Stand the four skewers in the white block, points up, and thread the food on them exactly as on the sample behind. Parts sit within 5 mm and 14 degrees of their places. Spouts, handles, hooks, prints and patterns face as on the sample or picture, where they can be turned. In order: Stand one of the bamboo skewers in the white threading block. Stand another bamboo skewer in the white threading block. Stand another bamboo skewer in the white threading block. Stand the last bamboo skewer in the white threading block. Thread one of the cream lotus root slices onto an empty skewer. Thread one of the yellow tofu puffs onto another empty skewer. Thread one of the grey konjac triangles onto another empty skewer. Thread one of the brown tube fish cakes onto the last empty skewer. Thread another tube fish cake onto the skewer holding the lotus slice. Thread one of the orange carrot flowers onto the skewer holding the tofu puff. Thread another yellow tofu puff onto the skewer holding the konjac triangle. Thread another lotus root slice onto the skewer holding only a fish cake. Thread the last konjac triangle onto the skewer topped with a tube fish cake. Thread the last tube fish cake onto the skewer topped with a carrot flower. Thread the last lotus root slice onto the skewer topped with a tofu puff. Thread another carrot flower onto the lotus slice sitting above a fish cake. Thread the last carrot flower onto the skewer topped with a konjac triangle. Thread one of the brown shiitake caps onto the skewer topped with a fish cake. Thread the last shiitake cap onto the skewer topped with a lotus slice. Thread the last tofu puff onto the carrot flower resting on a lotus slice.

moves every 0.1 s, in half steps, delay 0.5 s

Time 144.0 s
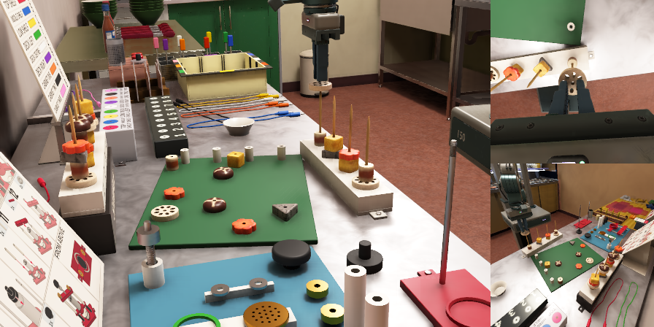C520 R535558533500600500486500599013e601447511

R500522500
R500526500
R501540498
R501548498
R501548498e468514495
R503548500
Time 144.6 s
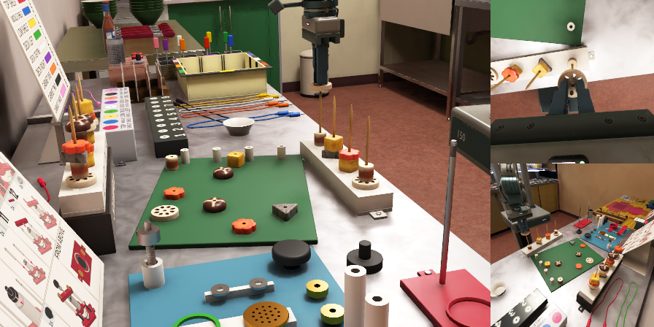C520 R535560533500600500486500599013e600447511

R501548498
R503548500
R504548498
R503548497
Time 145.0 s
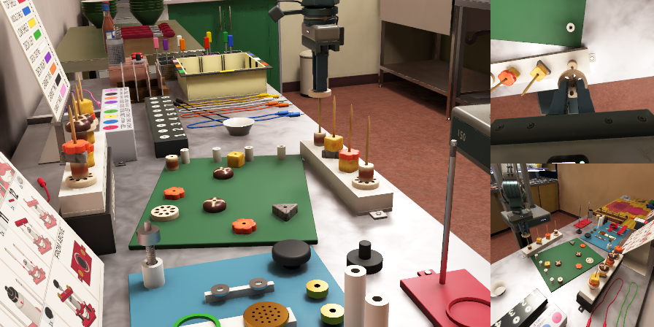C520 R534566533499600500486500599013e596449511

R501548498
R503546500
R503542500
R501532498
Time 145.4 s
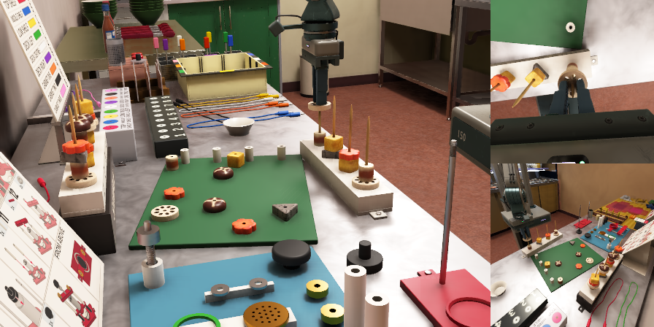C520 R534573533499600500486500599013e591451511

R501522498
hold
R503516500
hold
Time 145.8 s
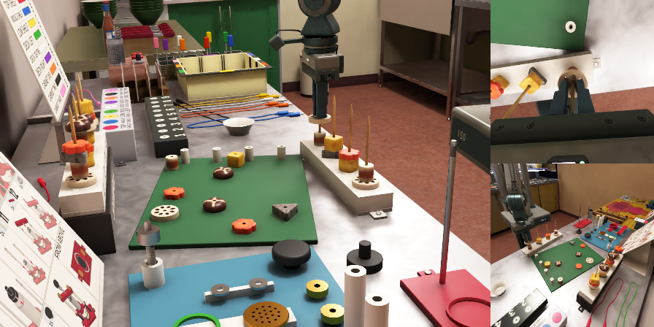C520 R534579533499600500486500599013e587453512

R503510500501500496500
R504500498501500493500
R506492499501500486500
R510490503503500474500
R510496503505500465500
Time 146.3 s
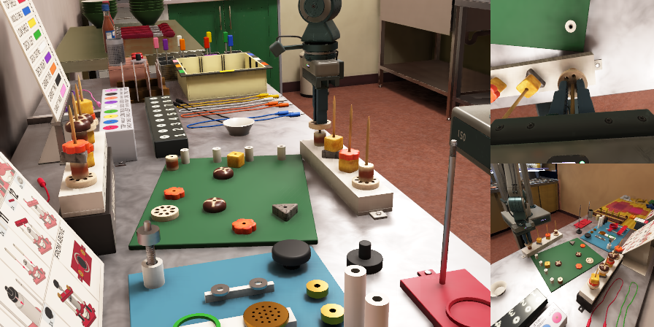C520 R534581533499600500486500599013e586454512

R506502502506500461500
R504504501508500462500
R501508498506500464500
R500512500504500473500
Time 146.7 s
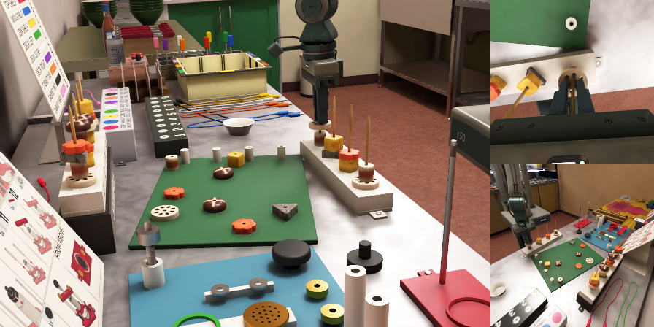C520 R536579533507600501486500599013e584455510

R499520502501500486500
R502526501
R501528498
R501526498
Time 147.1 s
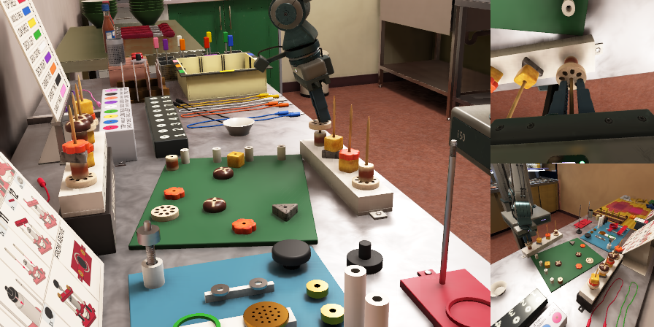C520 R537580533535594505486500599013e572463507

R501526498
R501524498
hold
hold
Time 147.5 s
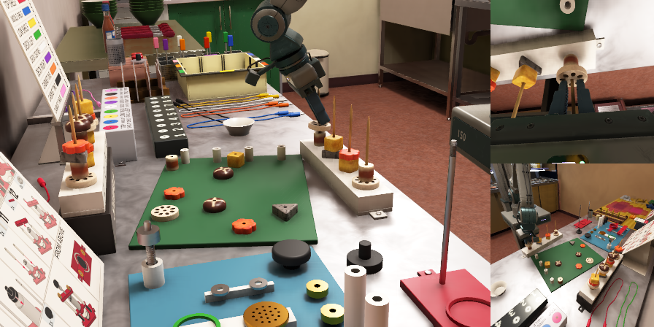C520 R537581533544590506486500599013e568467506

hold
R501502498
R498490499499500502537
R484486497
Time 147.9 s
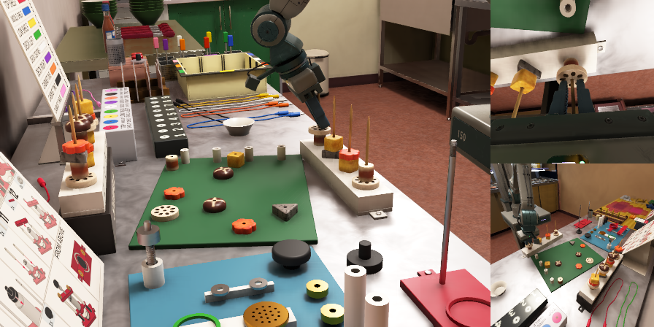C520 R537583533544590506486500599013e568467506

R468486495
R453496482
R448500465499502504500
R456506440500504510500
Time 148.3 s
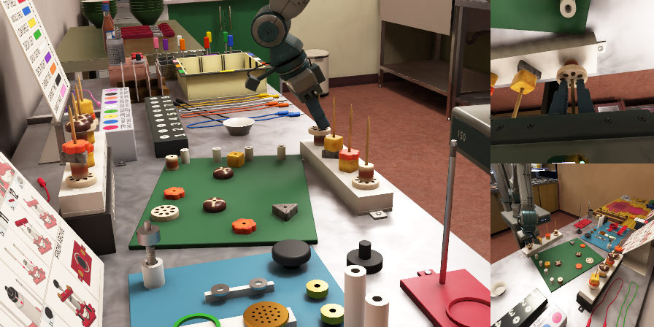C520 R536582533544590506486500599015e568467506

R467510418499504514500
R474514403498506519500
R478514401498508522500
R479512403498508522500
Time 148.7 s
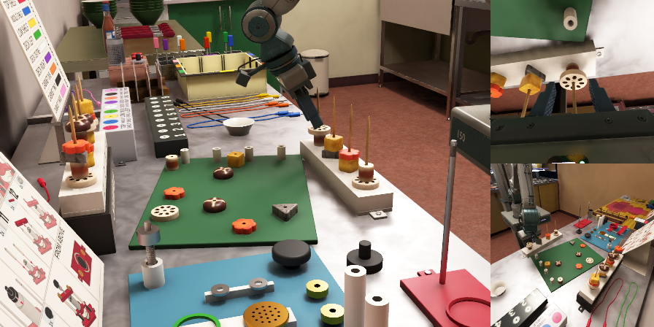C520 R527581529542590506486500599050e565470505

R481514401497508523500
R481514401498508524500
R481512401499508523500
R479512400499508520500
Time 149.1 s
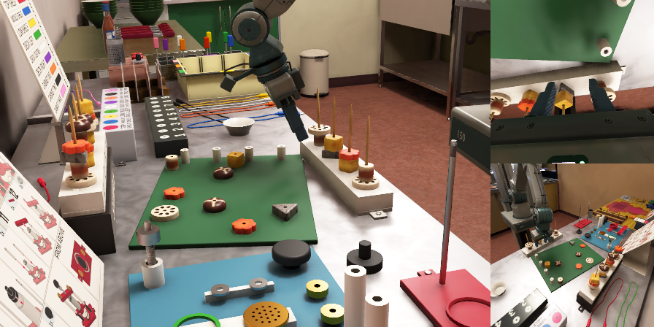C520 R521583510531595503491500600050e567468498

R481514401499506520500e513506446
R481514407499506517500e512510445
R483512414500504513500
R485510436499502507500
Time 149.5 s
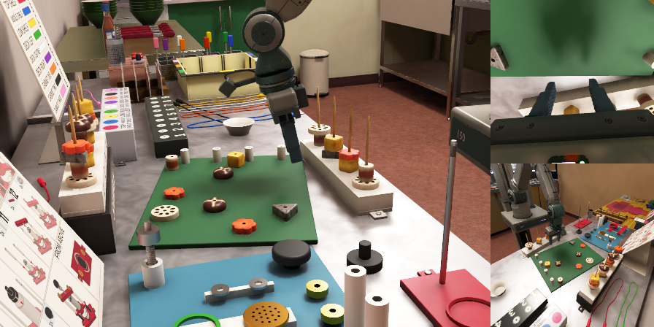C520 R516586488514599501497500600050e571466489

R492506460499502504500
R495502481
hold
hold
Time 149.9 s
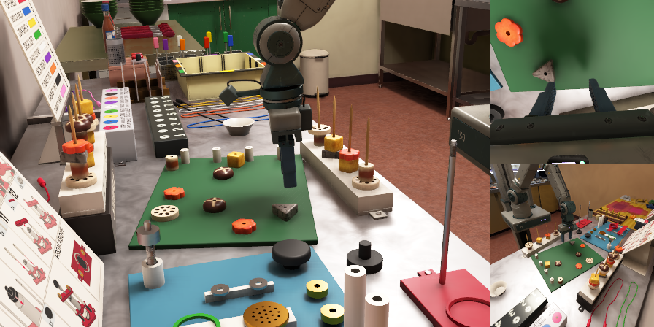C520 R513589470503600500501500600050e573469477

hold
hold
R500510500500498500497
R500520500500498500496
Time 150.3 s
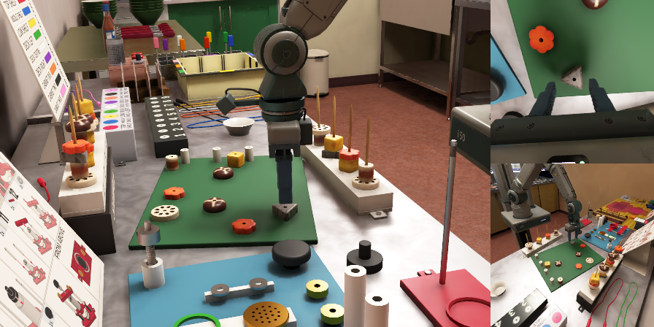C520 R511590462500600500502500600050e573470474

R500532500
R500536500500500500497
R500532500
R500522500
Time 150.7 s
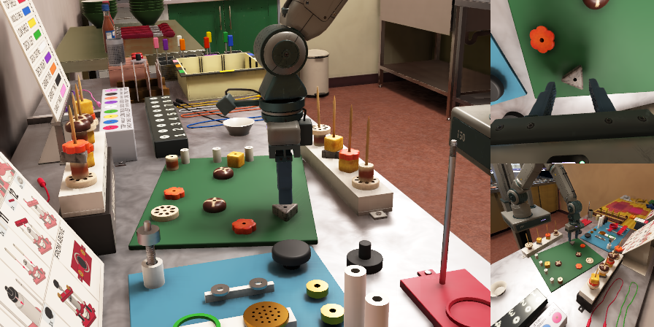C520 R511590462500600500502500600050e573470474

R500510500
hold
hold
R502500501500500500497
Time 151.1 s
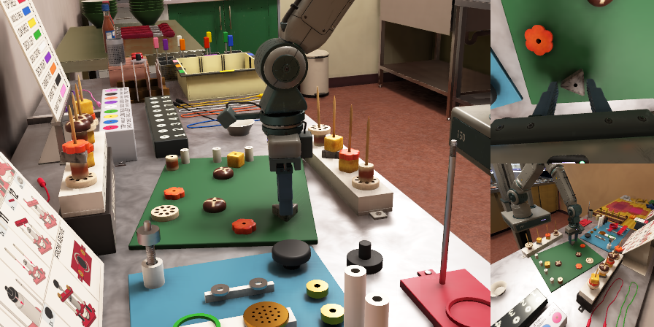C520 R511597462500600500501500600043e570474473

R502500501500500500496
R500500500
R500500500500500500497
hold
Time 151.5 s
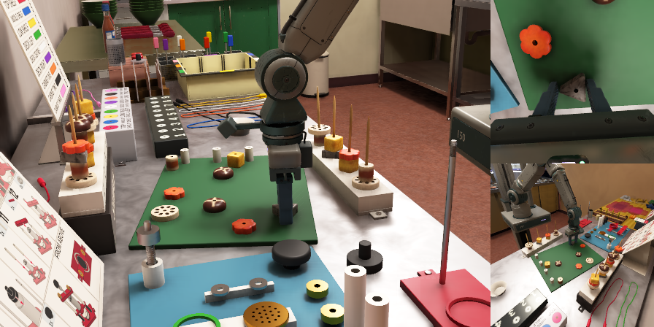C520 R511599462500600500501500600043e569475473

hold
hold
hold
R500484500
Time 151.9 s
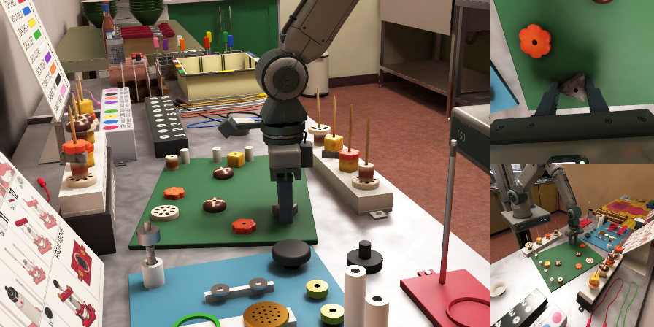C520 R511599462500600500501500600037e569475473

R502464501
R509438502500492500500
R519422505500484500500
R531424510500474500500
R539436512500468500500
R541448513500464500500
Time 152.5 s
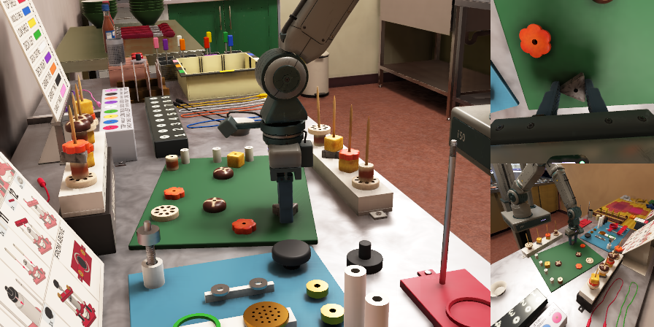C520 R511597462500600500501500600036e571473474

R539454512501464498500
R539456512501464498500
R539456512500464500500
R543454514500464500500
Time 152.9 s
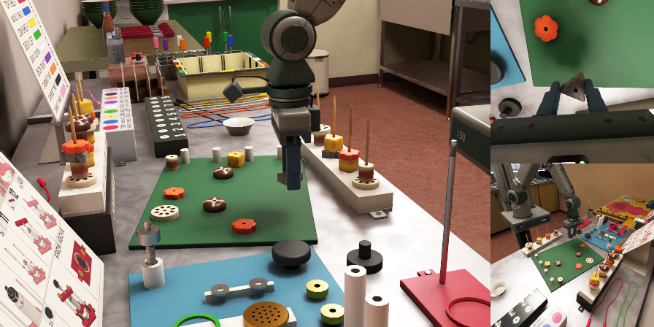C520 R516581463500600500487500599036e581462479

R545452514500464500500
R553450515501466498500
R558452517500470497500
R551466516498480499500
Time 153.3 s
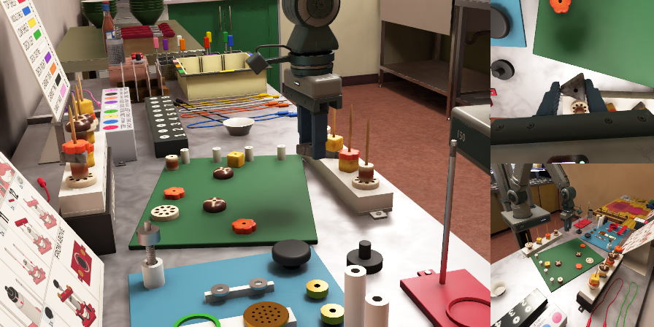C520 R525571465500600500460500592036e590454486

R539482512500492500500
R519494505
R507498501
R500500500
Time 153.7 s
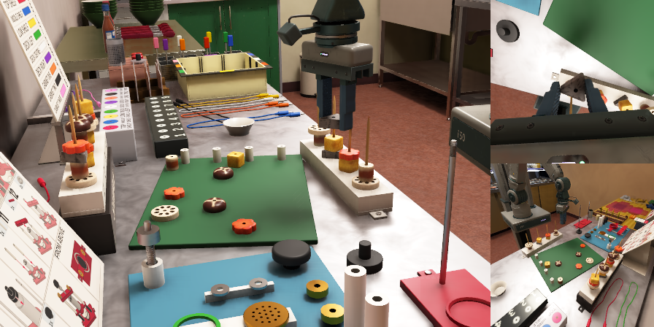C520 R535561469500600500438500578036e603447493

hold
R502500501
R512504510
R523510516
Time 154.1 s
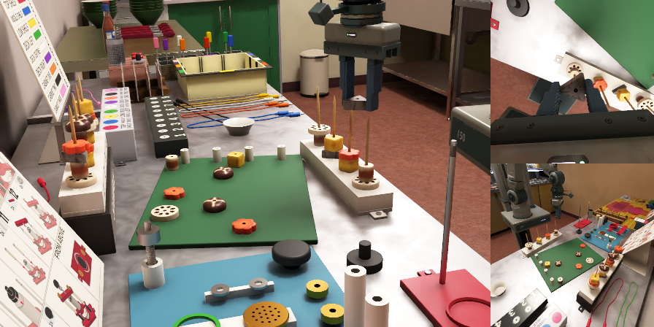C520 R542557471500600500433500574036e609445496

R524516518
R520520514
R509522508
R503520503
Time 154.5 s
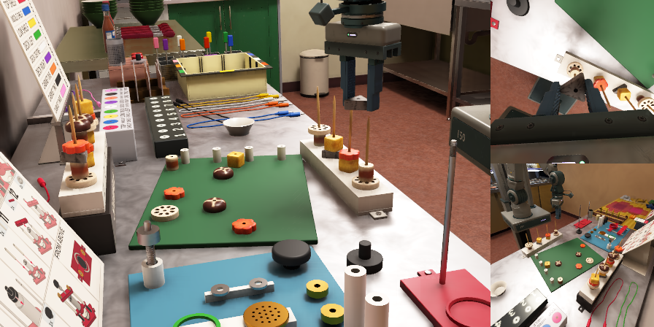C520 R543557471500600500433500574036e609445496

R500520500
R500518500500500500508
R500512500
hold
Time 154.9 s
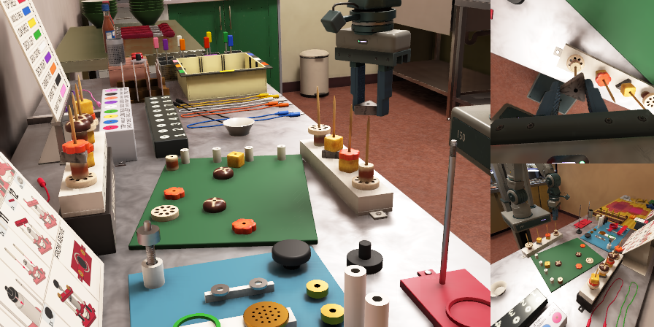C520 R548561474500600500433500574036e610445497

hold
R500496500
R500482500
R500468500
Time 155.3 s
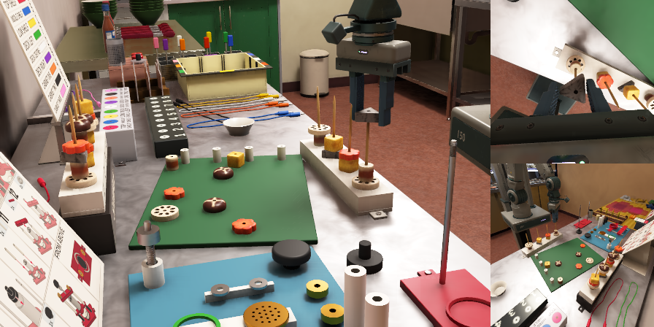C520 R548565474500600500433500574044e608445496

R498464506
R494470508
R493482505
hold
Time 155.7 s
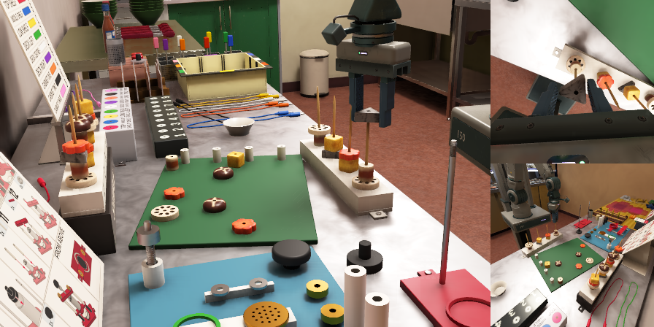C520 R548562474500600500433500574044e609445496

hold
hold
R500502500500500500469
hold
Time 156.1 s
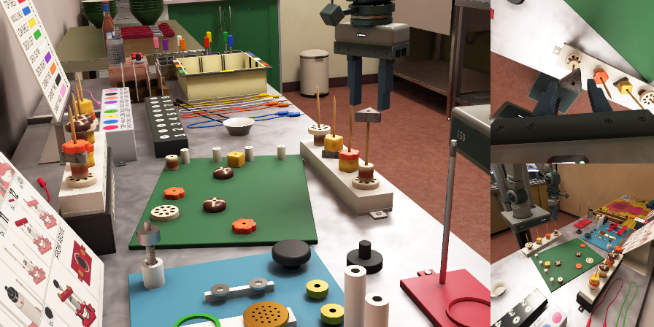C520 R547557475500600500433500574044e612444498

R500500500
hold
R500504500
R500512500
R500516500
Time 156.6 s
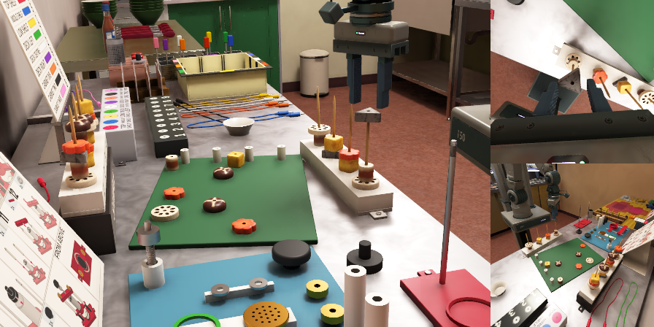C520 R547557475500600500433500574013e612444498

R500518503
R500522503
R499528502
R498530499
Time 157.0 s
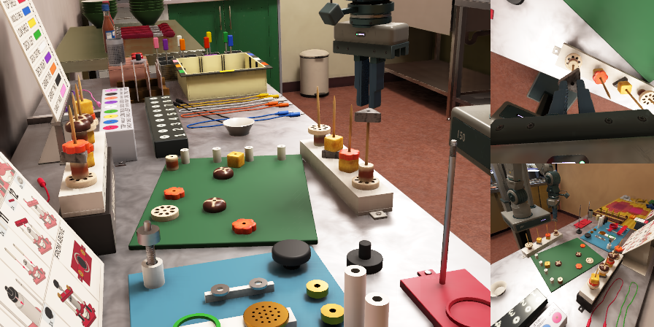C520 R547559475500600500433500574013e611444498

R500532500
R502532501
R499534502
R499532502
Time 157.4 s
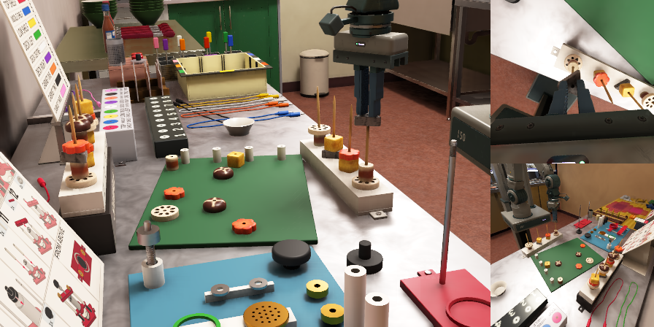C520 R547564475500600500433500574013e609445497

R500532500
R500532500
R500534500
R500528500
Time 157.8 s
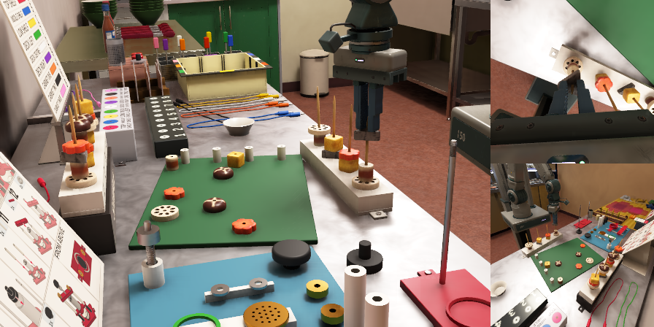C520 R546569476500600500433500574013e604447495

R500520500
R500516500
R500514500
R500512500
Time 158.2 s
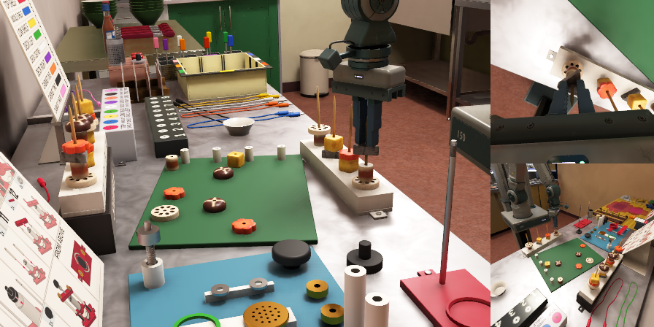C520 R546576476500600500433500574013e599449493

R500512500
R500510500
hold
hold
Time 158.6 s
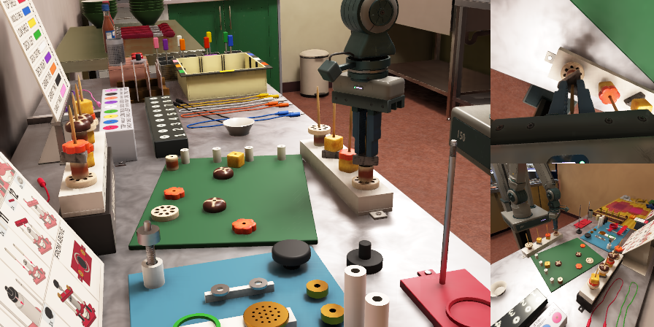C520 R546579476500600500433500574013e597450492

R498496499
R494484495500500500524
R480484483
R463492472
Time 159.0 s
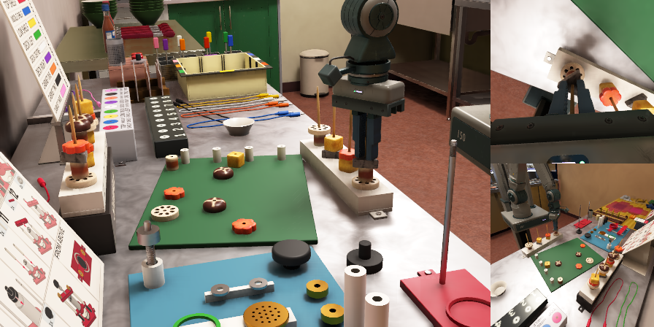C520 R546580476500600500433500574013e596450491

R448500478500502500500
R436502496500506500500
R423506524500510500500e454526493
R413512545500512500500
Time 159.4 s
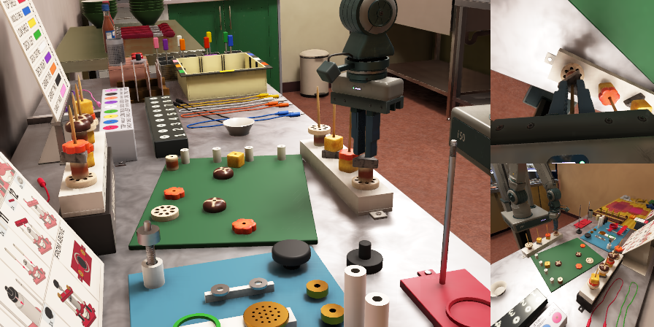C520 R544578474500600500433500574037e597450491

R413514555500514500500
R415514559499516502500
R415512559499518502500
R413512558500518500500
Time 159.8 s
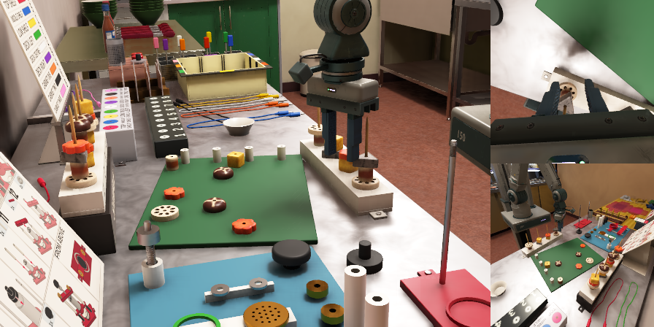C520 R531578474500600500436500577037e588455489

R413514558500520500500
R415514557500520500500
R416512558500520503500
R415512559500520503500
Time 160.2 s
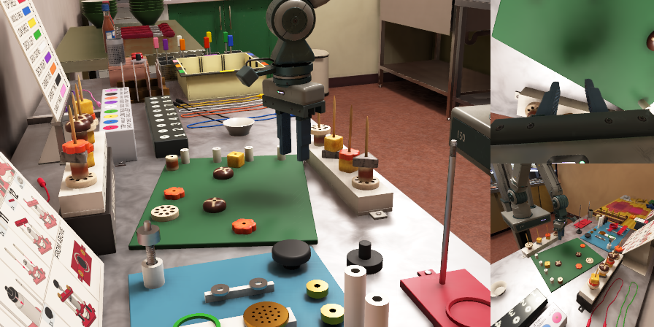C520 R512581486500600500446500584037e576462492

R413514558500518500500
R413514558500518500500
R413514558502516501500
R416512558500514503500
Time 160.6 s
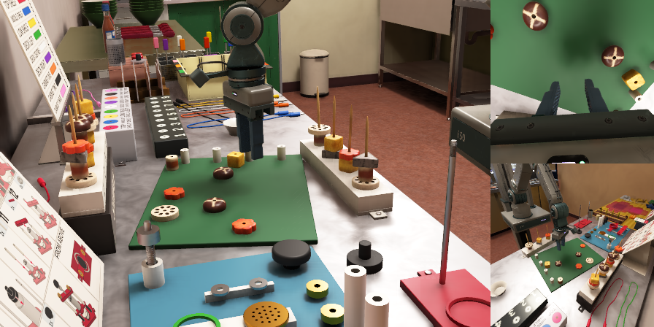C520 R493584499500600500459500591037e564472496

R419514555499512502500
R427512551500510500500
R443508538502506501500
R461504525500504503500
